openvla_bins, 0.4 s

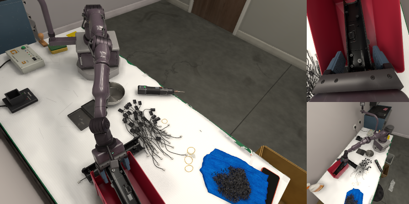R -130 238 735, 21 91 36, -81 37 -45, 74. Camera 809, 11 -66 -74

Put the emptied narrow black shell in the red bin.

128 124 126 128 128 128 200
